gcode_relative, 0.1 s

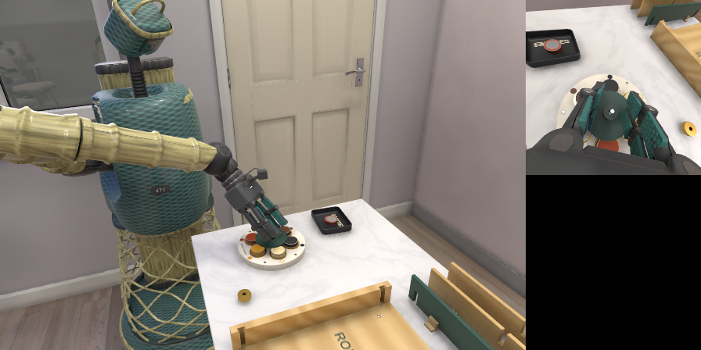R 529 257 67, 46 47 -76, 72 -69 1, 40. Camera 1235 9 574, -86 28 -43, 33 94 -6

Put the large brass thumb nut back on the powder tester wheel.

G91 G1 X0.0 Y-0.1 Z4.4
